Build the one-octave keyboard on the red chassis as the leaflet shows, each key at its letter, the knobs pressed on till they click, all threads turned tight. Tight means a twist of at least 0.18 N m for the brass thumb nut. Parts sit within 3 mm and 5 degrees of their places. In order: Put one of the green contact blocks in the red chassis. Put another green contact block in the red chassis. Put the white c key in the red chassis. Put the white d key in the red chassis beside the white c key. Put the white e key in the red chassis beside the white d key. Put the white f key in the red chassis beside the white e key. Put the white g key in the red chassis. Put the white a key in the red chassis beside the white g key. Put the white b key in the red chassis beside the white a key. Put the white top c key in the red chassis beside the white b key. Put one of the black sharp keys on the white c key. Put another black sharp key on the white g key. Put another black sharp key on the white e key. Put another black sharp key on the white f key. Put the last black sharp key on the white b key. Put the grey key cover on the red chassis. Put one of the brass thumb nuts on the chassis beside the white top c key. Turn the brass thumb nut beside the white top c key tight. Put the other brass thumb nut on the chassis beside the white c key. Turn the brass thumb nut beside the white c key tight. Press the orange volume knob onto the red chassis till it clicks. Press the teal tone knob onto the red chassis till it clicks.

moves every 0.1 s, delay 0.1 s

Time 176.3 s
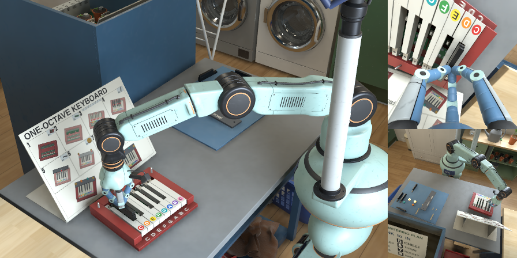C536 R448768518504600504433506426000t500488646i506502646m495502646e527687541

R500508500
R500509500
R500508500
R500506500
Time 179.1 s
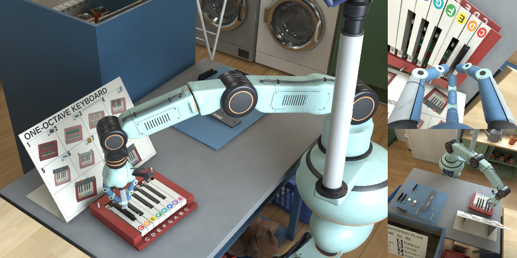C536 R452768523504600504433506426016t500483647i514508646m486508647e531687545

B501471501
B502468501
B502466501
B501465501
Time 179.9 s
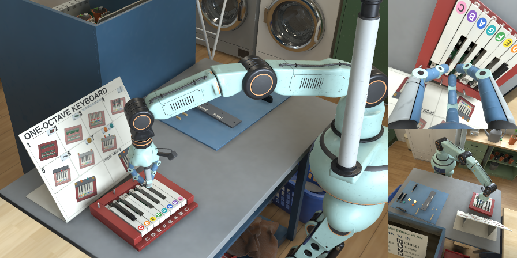C536 R468768545504600504433506426016t500483647i514508646m486508647e547687569

B501474501
B501480501
B501485500
B500490500
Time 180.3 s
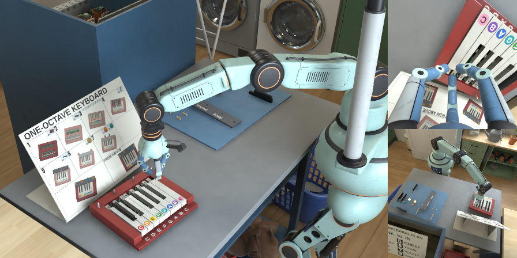C536 R473768553504600504433506426016t500483647i514508646m486508647e552687576

hold
hold
hold
hold
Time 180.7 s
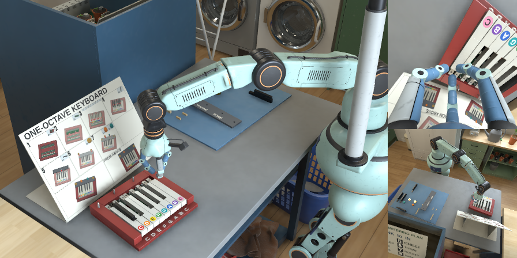C536 R474768553504600504433506426016t500483647i514508646m486508647e552687577

hold
hold
hold
hold
B500502500
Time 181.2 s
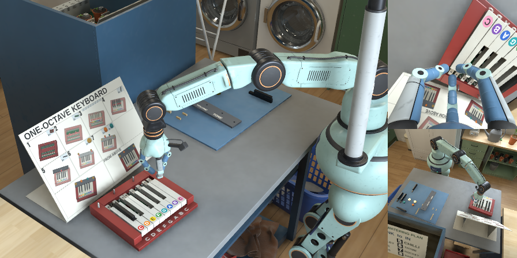C536 R474768554504600504433506426016t500483647i514508646m486508647e552687577

B499506500
B499512500
B499519500
B498525500
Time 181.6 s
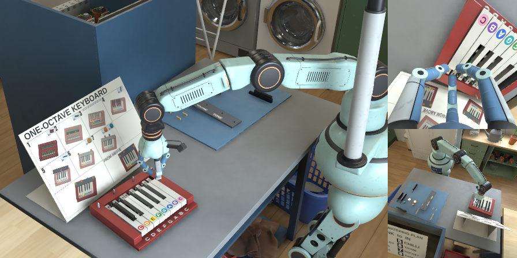C536 R472767550504600504433506426016t500483647i514508646m486508647e550687573

B497530499
B497533499
B497534500
B497534500
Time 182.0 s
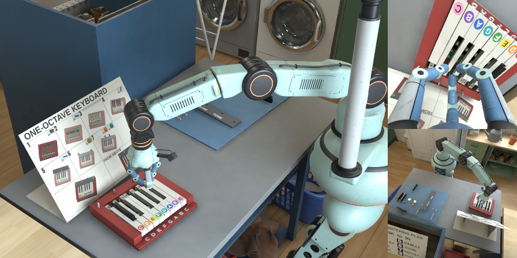C536 R464768538504600504433506426016t500483647i514508646m486508647e543687561

B497532499
B498530499
B498527500
B498522500
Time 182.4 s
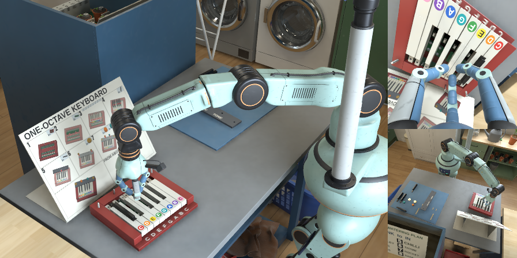C536 R457768527504600504433506426016t500483647i514508646m486508647e536687550

B498516500
B499509500
hold
hold
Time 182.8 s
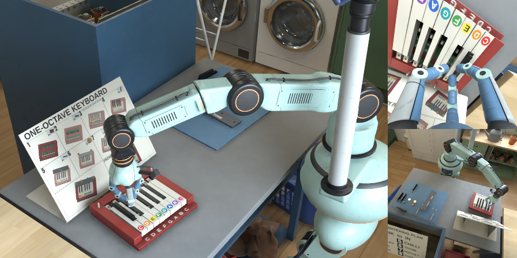C536 R455768522504600504433506426016t500483647i514508646m486508647e533687546

hold
hold
hold
B500499500
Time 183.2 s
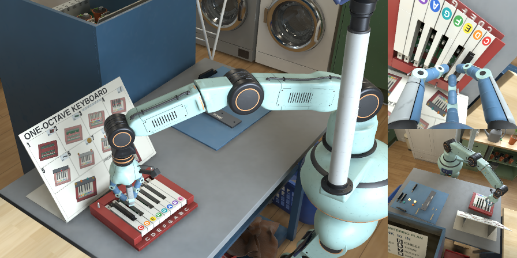C536 R455768523504600504433506426016t500483647i514508646m486508647e534687546

B500496500
B501490500
B502483501
B502477501
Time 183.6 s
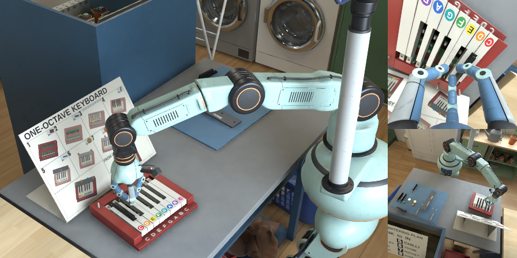C536 R457768526504600504433506426016t500483647i514508646m486508647e536687549

B502472501
B503469501
B503467501
B503465501
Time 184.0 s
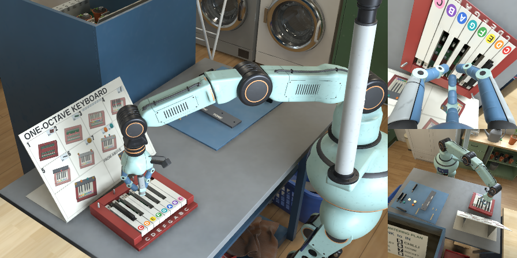C536 R464768537504600504433506426016t500483647i514508646m486508647e543687561

B503466501
B503467501
B503469501
B503473500
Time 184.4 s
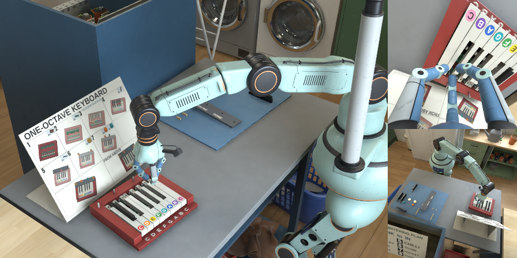C536 R471768549504600504434506426016t500483647i514508646m486508647e550687573

B502478500
B502484500
B501491501
hold
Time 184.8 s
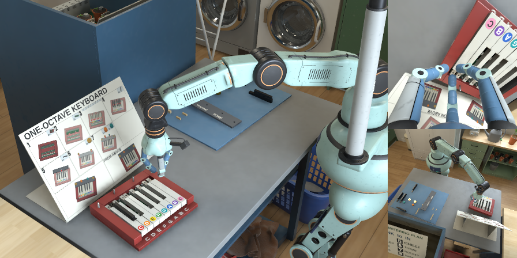C536 R475767556504600504434506425016t500483647i514508646m486508647e554687579

hold
hold
hold
hold
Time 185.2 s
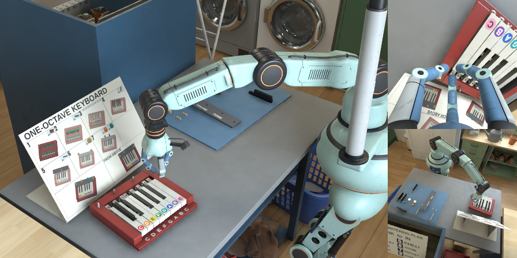C536 R475768555504600504434506425016t500483647i514508646m486508647e554687579

B500501500
B500504500
B499509500
B498515499
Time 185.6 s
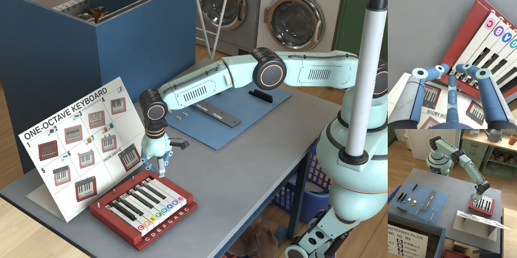C536 R474768554504600504434506425016t500483647i514508646m486508647e553687577

B497522499
B497527499
B497531499
B497533499
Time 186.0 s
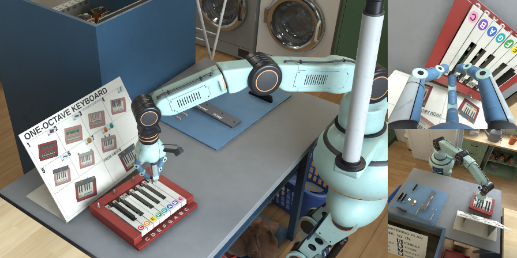C536 R469768544504600504433506426016t500483647i514508646m486508647e547687568

B497534499
B496535499
B496534499
B496532498
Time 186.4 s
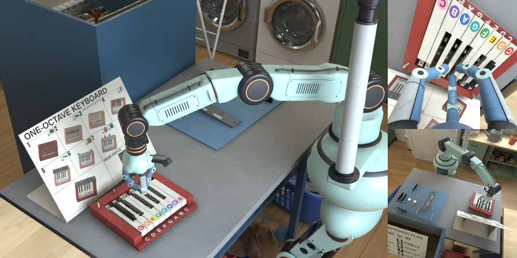C536 R461768532504600504433506426016t500483647i514508646m486508647e540687555

B497528499
B498524499
B498519499
B499513499
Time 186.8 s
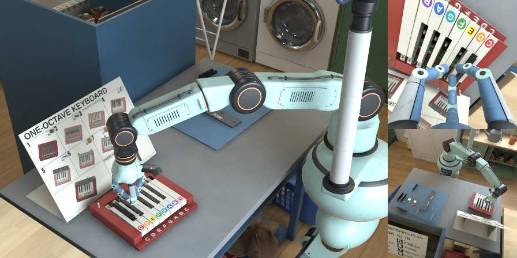C536 R455768523504600504433506426016t500483647i514508646m486508647e534687546

B499506500
hold
hold
hold
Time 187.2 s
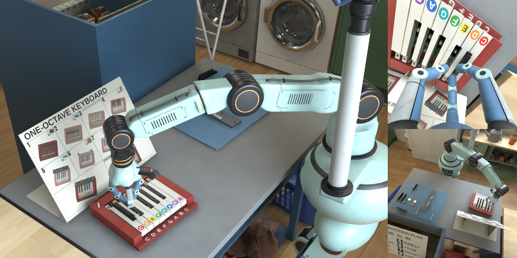C536 R455768522504600504433506426016t500483647i514508646m486508647e533687545

hold
hold
hold
hold
B500498500
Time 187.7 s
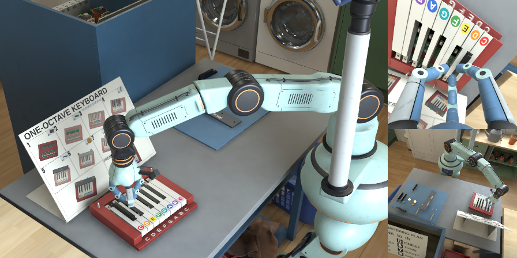C536 R455768522504600504433506426016t500483647i514508646m486508647e533687545

B501493500
B502487500
B502480500
B503474500
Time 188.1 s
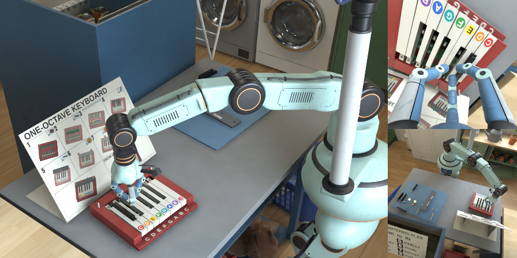C536 R457768526504600504433506426016t500483647i514508646m486508647e536687549

B504470500
B504468500
B504466500
B504465500
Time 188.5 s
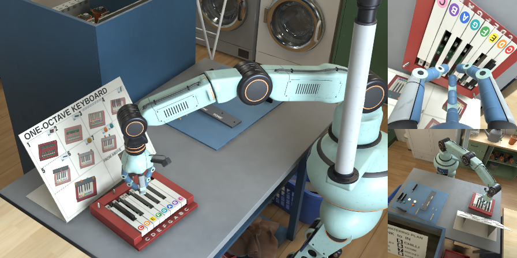C536 R464768538504600504433506426016t500483647i514508646m486508647e543687562

B504467500
B504470500
B503473500
B503478500
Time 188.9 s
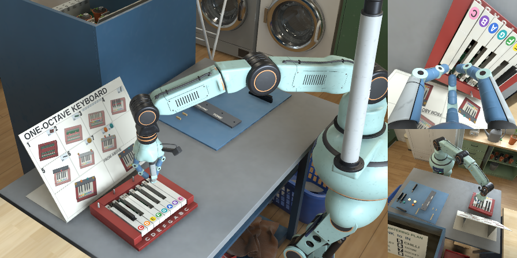C536 R471768550504600504433506426016t500483647i514508646m486508647e549687573

B502484500
B501490501
hold
hold
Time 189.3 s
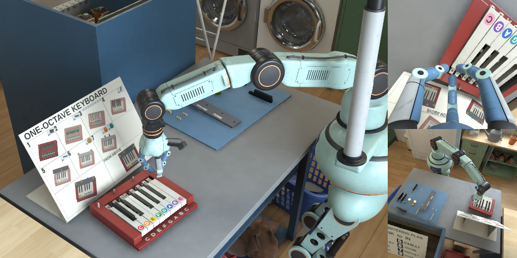C536 R473768554504600504433506426016t500483647i514508646m486508647e552687578

hold
hold
hold
B500501500
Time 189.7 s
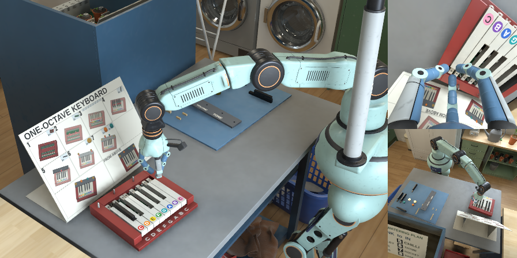C536 R473768554504600504433506426016t500483647i514508646m486508647e552687577

B500505500
B499511500
B498518500
B498524501
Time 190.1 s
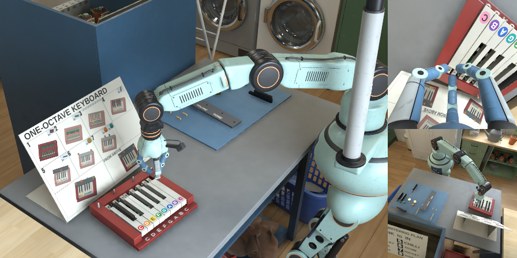C536 R471768551504600504433506426016t500483647i514508646m486508647e550687574

B497529501
B497532501
B497534500
B497534500
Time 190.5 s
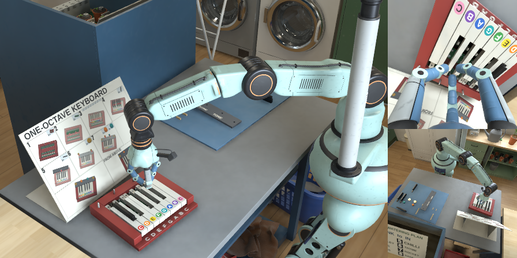C536 R464768538504600504433506426016t500483647i514508646m486508647e543687562

B497533501
B497529501
B498525501
B498520500
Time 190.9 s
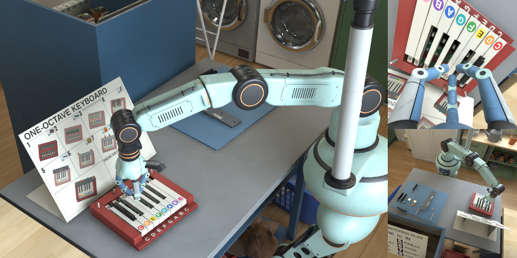C536 R457768526504600504433506426016t500483647i514508646m486508647e536687550

B499514500
B499507500
hold
hold
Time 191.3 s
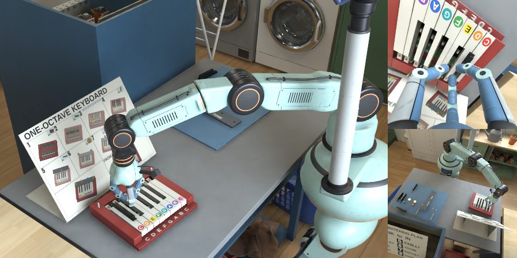C536 R455768523504600504433506426016t500483647i514508646m486508647e534687547

hold
hold
hold
B500499500
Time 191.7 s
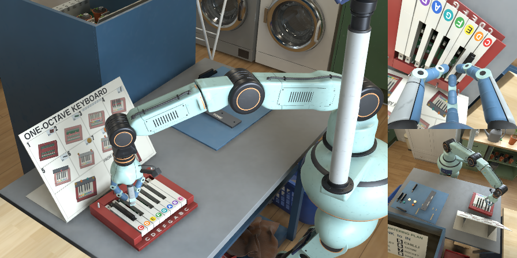C536 R456768523504600504433506426016t500483647i514508646m486508647e534687547

B500495500
B501490500
B501484500
B501480500
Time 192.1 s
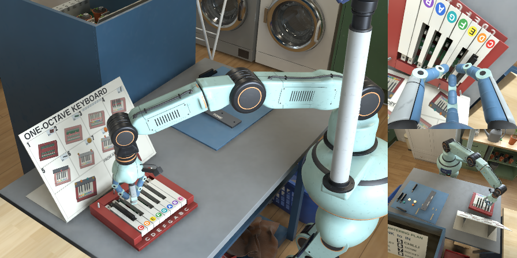C536 R458768526504600504433506426016t500483647i514508646m486508647e536687550

B502476500
B502472500
B502468500
B502467500
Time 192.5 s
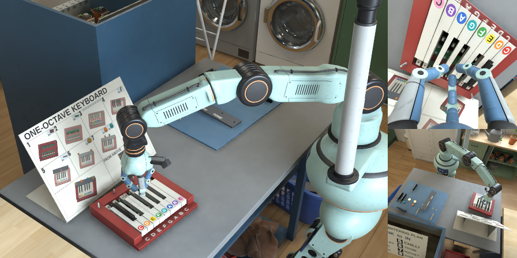C536 R464768537504600504433506426016t500483647i514508646m486508647e543687560

B503465500
B503464501
B503463501
B502463500
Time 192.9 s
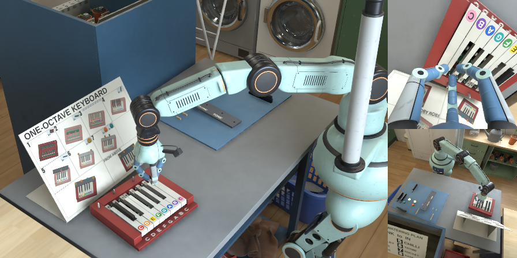C536 R472768550504600504433506426016t500483647i514508646m486508647e551687574

B502464500
B502466500
B503469500
B502472500
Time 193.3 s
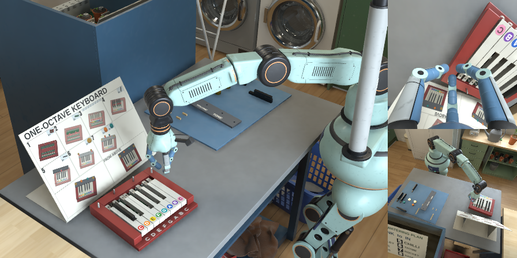C536 R480768563504600504433506426016t500483647i514508646m486508647e559687586

B502475500
B501479500
B501484500
B501489500
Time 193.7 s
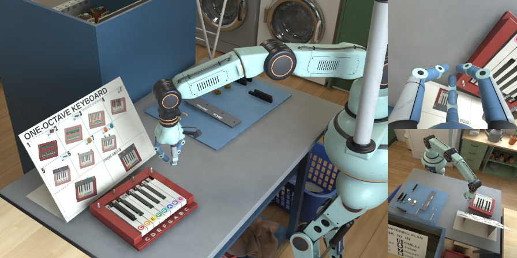C536 R485768571504600504433506426016t500483647i514508646m486508647e564687594

B501494500
hold
hold
hold
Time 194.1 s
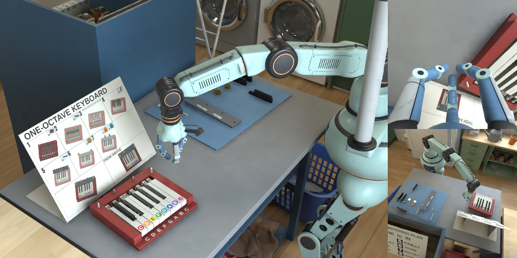C536 R486768572504600504433506426016t500483647i514508646m486508647e564687596

hold
hold
hold
B500500498
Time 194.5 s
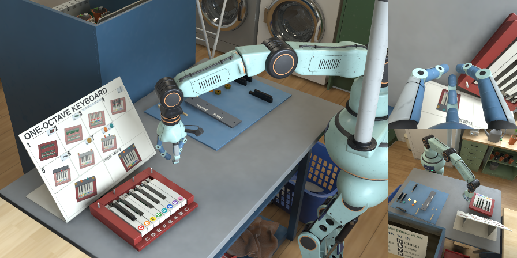C536 R486768572504600504433506426016t500483647i514508646m486508647e564687595

B500499495
B500498493
B500498491
B500497488
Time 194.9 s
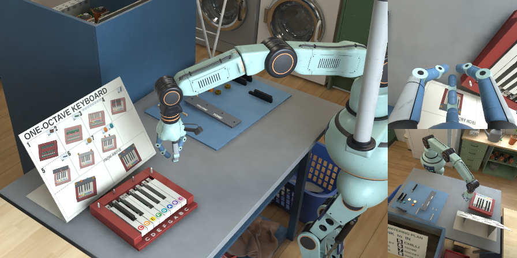C536 R485768575504600504432506427016t500483647i514508646m486508647e564687598

B500497486
B500497485
B500497484
B500496484
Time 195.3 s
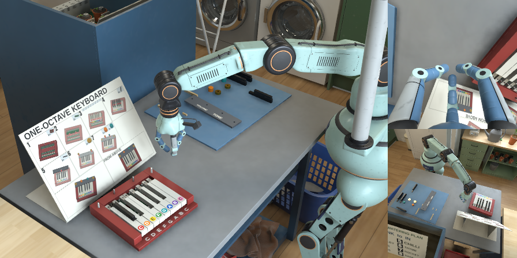C536 R484768584504600504429506430016t500483647i514508646m486508647e564687603

B500496483
B500496483
B500496484
B500496485
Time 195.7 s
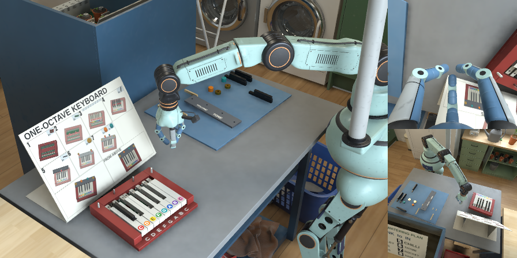C536 R483768594505600504425506434016t500483647i514508646m486508647e564687608

B500497486
B500498487
B500498490
B500498492
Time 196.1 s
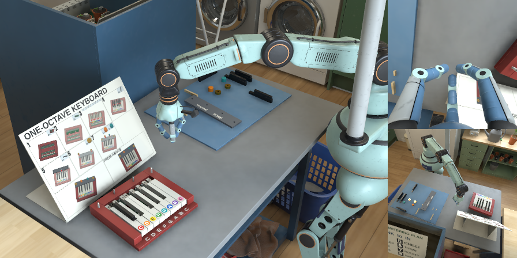C536 R483768601505600504423506437016t500483647i514508646m486508647e564687613

B500499495
B500499497
hold
hold
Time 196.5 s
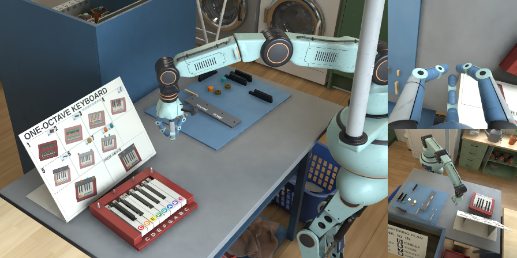C536 R483768603505600504422506437016t500483647i514508646m486508647e565687614

B500500499
B500500498
B500500497
B500499496
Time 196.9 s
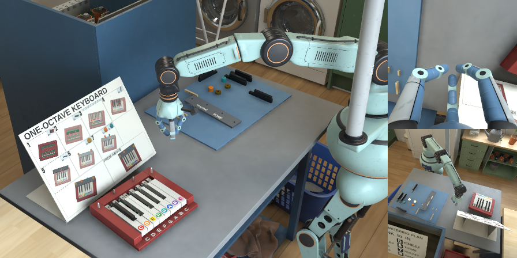C536 R483768604505600504422506438016t500483647i514508646m486508647e564687614

B500499496
B500499495
B500499494
B500498494
